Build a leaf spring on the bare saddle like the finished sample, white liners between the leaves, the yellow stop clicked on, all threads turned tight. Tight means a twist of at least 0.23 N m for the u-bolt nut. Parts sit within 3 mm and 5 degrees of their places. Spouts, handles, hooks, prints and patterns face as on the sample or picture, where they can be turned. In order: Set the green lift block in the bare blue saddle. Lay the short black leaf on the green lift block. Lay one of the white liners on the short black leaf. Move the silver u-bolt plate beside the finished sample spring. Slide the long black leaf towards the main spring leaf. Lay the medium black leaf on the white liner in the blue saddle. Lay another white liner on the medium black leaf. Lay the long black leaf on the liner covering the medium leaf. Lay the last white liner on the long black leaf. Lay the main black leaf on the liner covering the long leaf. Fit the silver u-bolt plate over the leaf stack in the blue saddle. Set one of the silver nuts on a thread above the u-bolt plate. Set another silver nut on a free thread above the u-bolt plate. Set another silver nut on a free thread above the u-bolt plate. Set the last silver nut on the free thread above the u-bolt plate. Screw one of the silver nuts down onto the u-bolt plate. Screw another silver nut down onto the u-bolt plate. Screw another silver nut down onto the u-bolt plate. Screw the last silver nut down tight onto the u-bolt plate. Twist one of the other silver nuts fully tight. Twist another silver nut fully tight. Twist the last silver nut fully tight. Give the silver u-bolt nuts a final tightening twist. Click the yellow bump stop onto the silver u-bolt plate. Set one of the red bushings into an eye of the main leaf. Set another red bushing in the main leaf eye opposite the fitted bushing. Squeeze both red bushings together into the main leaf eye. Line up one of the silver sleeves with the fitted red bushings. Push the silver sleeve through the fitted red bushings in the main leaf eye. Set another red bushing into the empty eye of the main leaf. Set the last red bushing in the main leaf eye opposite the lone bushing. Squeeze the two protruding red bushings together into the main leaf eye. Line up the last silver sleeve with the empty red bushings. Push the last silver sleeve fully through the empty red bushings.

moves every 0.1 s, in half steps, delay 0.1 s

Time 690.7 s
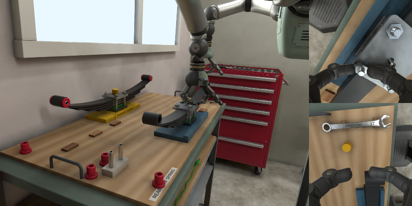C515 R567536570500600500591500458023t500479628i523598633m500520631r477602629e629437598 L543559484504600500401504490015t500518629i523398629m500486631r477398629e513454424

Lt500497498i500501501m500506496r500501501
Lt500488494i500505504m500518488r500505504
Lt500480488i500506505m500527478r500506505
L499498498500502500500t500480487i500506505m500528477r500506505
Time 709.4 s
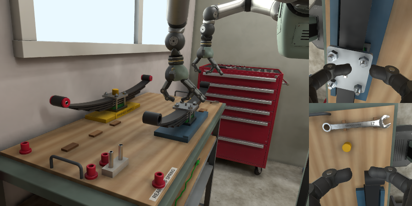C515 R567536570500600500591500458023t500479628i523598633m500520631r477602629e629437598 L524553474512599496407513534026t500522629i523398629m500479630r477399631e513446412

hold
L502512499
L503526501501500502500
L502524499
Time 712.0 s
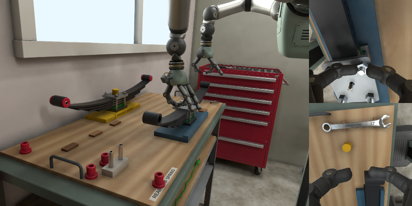C515 R567536570500600500591500458023t500479628i523598633m500520631r477602629e629437598 L524558474509599491432512573011t500517629i523416642m500489630r477414642e513446418

L503500497498520501500i500505503r500503501
hold
Lr500503502
Lr500505502
L504500498500502500500
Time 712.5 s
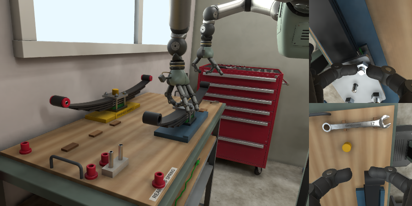C515 R567536570500600500591500458023t500479628i523598633m500520631r477602629e629437598 L524558474507599490439512578011t500517629i523420645m500489630r477417643e513445420

L502500499500516500500i500499499r500502501
L501500497500530500500r500501500
L501500497500536500500
L501500497500536500500i500502500
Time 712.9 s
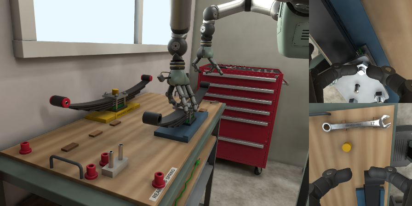C515 R567536570500600500591500458023t500479628i523598633m500520631r477602629e629437598 L524558474506599489452512587011t500517629i523420644m500489630r477422645e514444421

L501500497500536500500e505488515
L501500497500536500500
L501500497500536500500
L501500497500534500500
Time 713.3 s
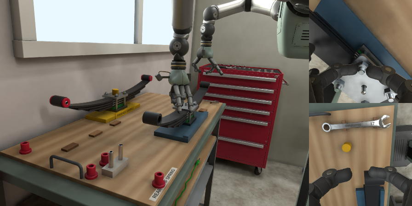C515 R567536570500600500591500458023t500479628i523598633m500520631r477602629e629437598 L523559474503599488478512597011t500517629i523422645m500489631r477422645e515441423

L502500499500520500500
hold
hold
L501500497498516501500
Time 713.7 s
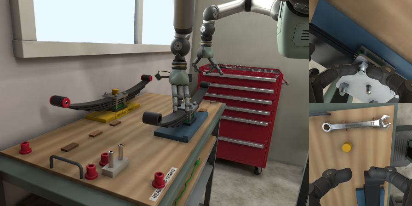C515 R567536570500600500591500458023t500479628i523598633m500520631r477602629e629437598 L523559474501599488490512599011t500517629i523422645m500489631r477422645e515441424

L501500497498530501500
L501500497500536500500
L501500497500536500500
L501500497500536500500e498510501
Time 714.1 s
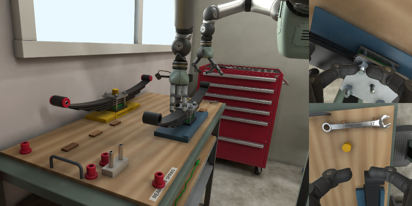C515 R567536570500600500591500458023t500479628i523598633m500520631r477602629e629437598 L523559474498599488512512599011t500517629i523422645m500489631r477422645e516439426

L502500499500536500500
L502500499500536500500
L502500499500534500500
L502500499498520501500
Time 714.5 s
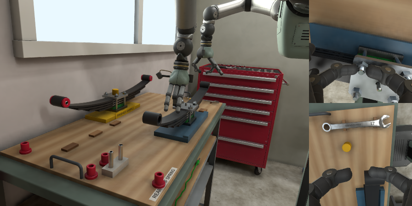C515 R567536570500600500591500458023t500479628i523598633m500520631r477602629e629437598 L523559474495599489538512592011t500517629i523422645m500488631r477422645e516439426

hold
hold
L501500497500516500500
L501500497500532500500e496512495
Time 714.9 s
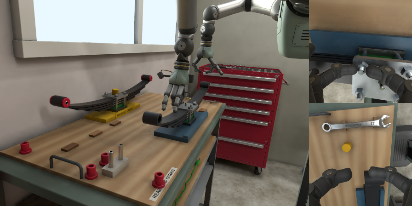C515 R567536570500600500591500458023t500479628i523598633m500520631r477602629e629437598 L523559474494599489545513588011t500517629i523422645m500488631r477422645e516439426

L501500497500538500500e493520490
L501500497500536500500e493518485
L501500497500522500500
hold
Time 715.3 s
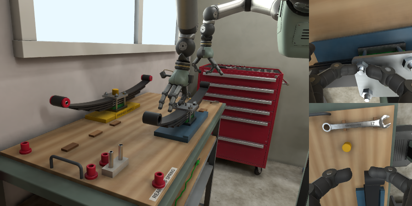C515 R567536570500600500591500458023t500479628i523598633m500520631r477602629e629437598 L523559474492599491567512574011t500517629i523422645m500488631r477422645e515442424

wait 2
Lt500488493m500519489
Lt500501500m500501500
Lm500500501
Lt500501500m500499500
Lt500501500m500499500
Lt500501500i500498499m500499500r500498499
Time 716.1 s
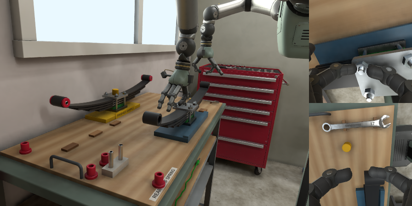C515 R567536570500600500591500458023t500479628i523598633m500520631r477602629e629437598 L523559474492599491567512573014t500518629i523422644m500487631r477422645e515441424

Lt500505500i500495498m500494500r500495498
Lt500508500i500486493m500491499r500486493
Li500485492r500484490
Lt500507501i500487491m500496500r500485490
Li500488491m500499500r500488491
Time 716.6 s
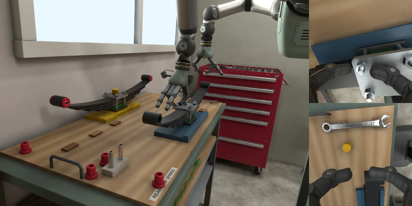C515 R567536570500600500591500458023t500479628i523598633m500520631r477602629e629437598 L523559474492599491567512573028t500524628i523407637m500479631r477406636e515441424

L502500499i500491493m500501500
L504500498500484500500t500502502r500495496
L504500498500452500500i500497498
L501500497500432500500t500500502
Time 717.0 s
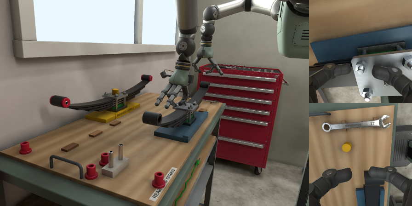C515 R567536570500600500591500458023t500479628i523598633m500520631r477602629e629437598 L523558474493599490555512583029t500526628i523398630m500479631r477398630e514443424

L500502496500426500500
L501502497501424502500
L500502496501422502500t500500502
L500502496500424500500t500499502
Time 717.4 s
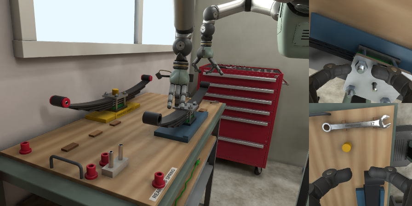C515 R567536570500600500591500458023t500479628i523598633m500520631r477602629e629437598 L524558474500599488502512599028t500525629i523398629m500479631r477398629e513447421

L500502496498424501500
L503502497500424500500
L502502495500424500500
L500502496500424500500t500501501e496514482
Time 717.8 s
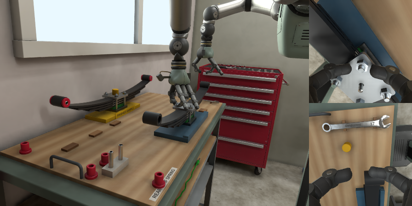C515 R567536570500600500591500458023t500479628i523598633m500520631r477602629e629437598 L524558474506599490448512585026t500523629i523398629m500479631r477398629e512452417

Re498502501 L500502496500424500500
L501502497500424500500
L503502497499426498500t500501500
L500502496500444500500
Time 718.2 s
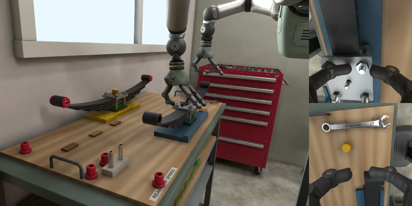C515 R567536570500600500591500458023t500479628i523598633m500520631r477602629e629437598 L524558474511599495411512543026t500523629i523398629m500479631r477398629e512456411

L500502496500472500500
hold
Lt500502501
hold
hold
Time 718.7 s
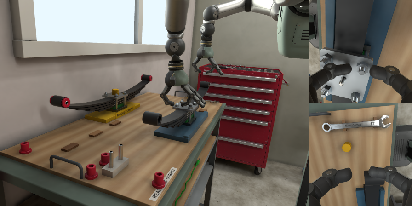C515 R567536570500600500591500458023t500479628i523598633m500520631r477602629e629437598 L524559474512599496406512532026t500523628i523398629m500479631r477398629e512457410

hold
Lt500497501m500504500
Lt500496501m500505500
L503500497m500505500
Lt500496500m500505500
Lt500497500m500505500
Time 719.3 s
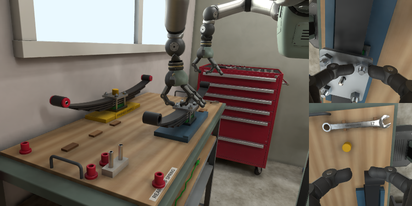C515 R566536570500600500591500458023t500479628i523598633m500520631r477602629e629437598 L524559474512599496406512532017t500520629i523398629m500485631r477398629e512457410

Lt500497500m500505500
Lt500502500m500505500
Lt500493496i500501501m500512493r500502502
Lt500485491i500504503m500523483r500505504
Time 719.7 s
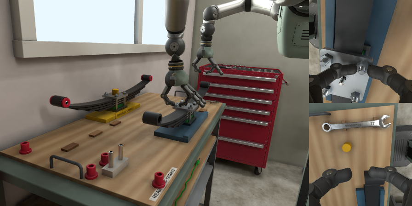C515 R567536570500600500591500458023t500479628i523598633m500520631r477602629e629437598 L524558474512599496406512532014t500519629i523398629m500488631r477398629e512457410

Lt500478486i500507506m500529474r500506505
L501500497500508500500t500479486i500506505r500506505
L503500497500524500500t500477485i500506505m500531473r500506505
L503500497499534498500i500506505r500506505
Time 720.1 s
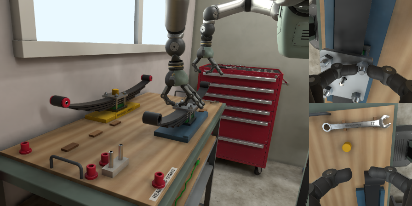C515 R567536570500600500591500458023t500479628i523598633m500520631r477602629e629437598 L524559474511599496409512539012t500518628i523405635m500489630r477404635e512456411

L503500497497538499500i500506504r500507505e498486521
L503500497498540501500
L503502497500540500500i500504502
L503502497499538498500i500505503r500502501
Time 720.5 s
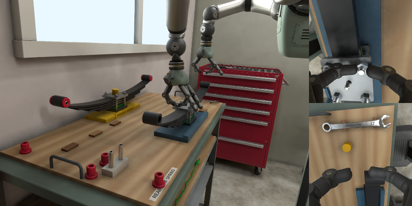C515 R567536570500600500591500458023t500479628i523598633m500520631r477602629e629437598 L524558474509599492423512562012t500518629i523411640m500488631r477411640e512454414

L503500497499538498500i500506503r500502501
L503500497500530500500i500506503r500503502
L503502497500516500500m500532472r500504502
Li500505502
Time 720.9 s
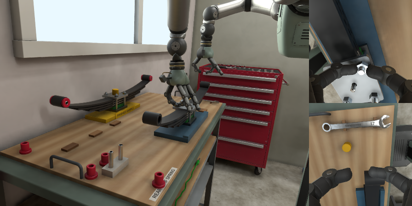C515 R567536570500600500591500458023t500479628i523598633m500520631r477602629e629437598 L524558474508599491436512576012t500517629i523418643m500488631r477414642e512453416

hold
Li500504502r500502501
L503502497500510500500r500503501
L503500497500522500500
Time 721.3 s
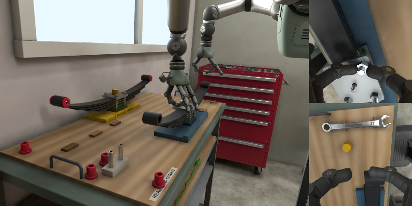C515 R567536570500600500591500458023t500479628i523598633m500520631r477602629e629437598 L524558474507599491438512578012t500517629i523422645m500488631r477418643e512452416

L503500497499532498500r500503501
L503502497499534498500r500503501
L503502497500534500500
L503500497500536500500
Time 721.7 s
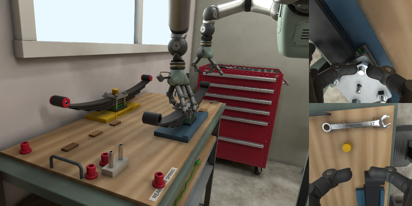C515 R567536570500600500591500458023t500479628i523598633m500520631r477602629e629437598 L523558474505599489457512590012t500518629i523423645m500488631r477421645e512451418

L503500497498528501500e502490514
L503502497498516501500
hold
hold
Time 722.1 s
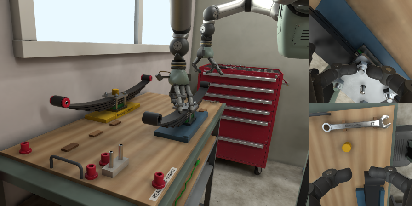C515 R567536570500600500591500458023t500479628i523598633m500520631r477602629e629437598 L523558474503599488468512594012t500518629i523423645m500488631r477422645e513450419

hold
L503502497499512498500
L503502497499522498500
L503500497500526500500
L503500497500524500500
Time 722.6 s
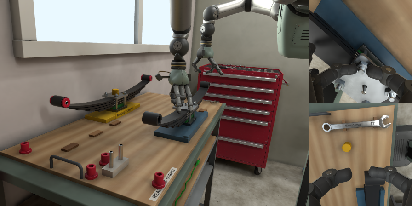C515 R567536570500600500591500458023t500479628i523598633m500520631r477602629e629437598 L523558474503599488477512597012t500518629i523423645m500488631r477422645e513449420

L503500497500516500500
hold
hold
L503500497499516498500
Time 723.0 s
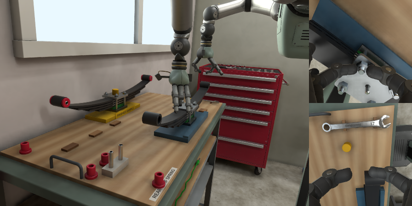C515 R567536570500600500591500458023t500479628i523598633m500520631r477602629e629437598 L523559474501599488485512598012t500518629i523423645m500488631r477422645e513449420

L503500497499530498500
L503500497500534500500
L503500497500532500500
L503500497500522500500
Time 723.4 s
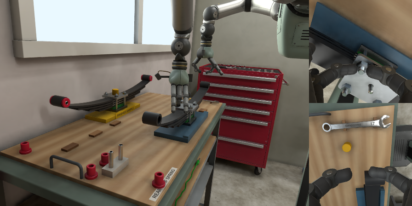C515 R567536570500600500591500458023t500479628i523598633m500520631r477602629e629437598 L523559474500599488504512599012t500518629i523423645m500488631r477422645e513447421

hold
hold
L501500497500512500500
L501500497500522500500
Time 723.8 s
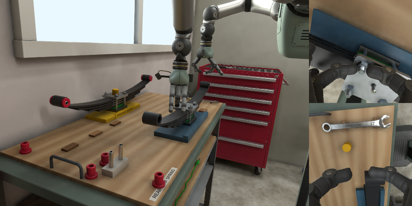C515 R567536570500600500591500458023t500479628i523598633m500520631r477602629e629437598 L523559474499599488510512599012t500518629i523423645m500488631r477422645e513447421

L501500497498524501500e502488510
L501500497498524501500
L501500497500516500500m500533470
hold
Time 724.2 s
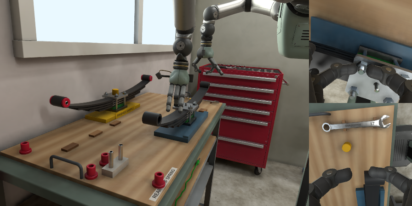C515 R567536570500600500591500458023t500479628i523598633m500520631r477602629e629437598 L523559474497599488524513596012t500518629i523423645m500488632r477422645e514445423

L503500497500504500500
hold
L501500497500504500500
L501500497500512500500
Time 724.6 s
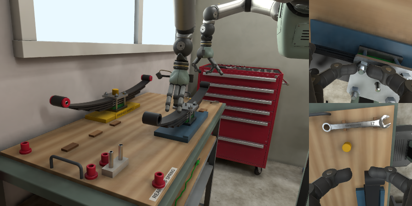C515 R567536570500600500591500458023t500479628i523598633m500520631r477602629e629437598 L523559474496599488527512596012t500518629i523423645m500488632r477422645e514445423

L501500497500520500500
L501500497500524500500
L501500497500524500500
L501500497500516500500
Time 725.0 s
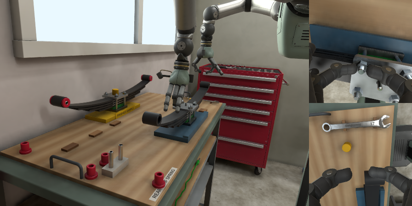C515 R567536570500600500591500458023t500479628i523598633m500520631r477602629e629437598 L523558474495599489539512591013t500518629i523423645m500488632r477422645e514444423

hold
hold
hold
L501502497500512500500
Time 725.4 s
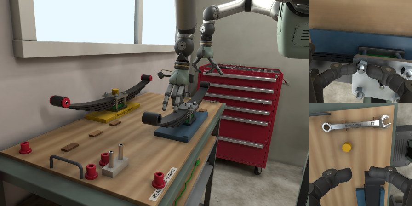C515 R567536570500600500591500458023t500479628i523598633m500520631r477602629e629437598 L523558474495599489543512589013t500518629i523423645m500488632r477422645e514444423

L499502498500522500500
L499500498500526500500
L499500498500526500500
L501502497500518500500
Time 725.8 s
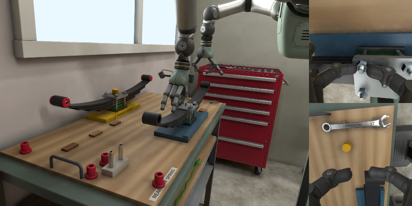C515 R567536570500600500591500458023t500479628i523598633m500520631r477602629e629437598 L523558474493599490556512582013t500518629i523423645m500488632r477422645e514443423

hold
hold
hold
L501502497500512500500
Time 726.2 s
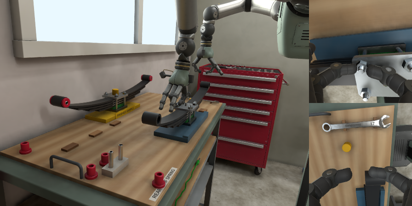C515 R567536570500600500591500458023t500479628i523598633m500520631r477602629e629437598 L523558474493599490560512579013t500518629i523423645m500488632r477422645e514443423

L501502497500520500500
L501500497500516500500
hold
hold
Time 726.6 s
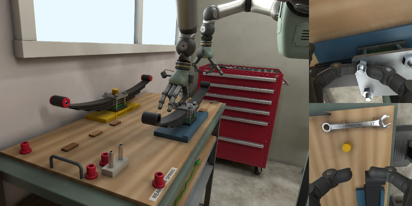C515 R567536570500600500591500458023t500479628i523598633m500520631r477602629e629437598 L523558474492599491567512573013t500518629i523423645m500488632r477422645e514442423

Lt500483490m500528478
Lt500494497m500511494
Lt500501500m500501500
Lm500499500
L500502500t500501500
Lt500501500m500499500
Lt500504500m500497500
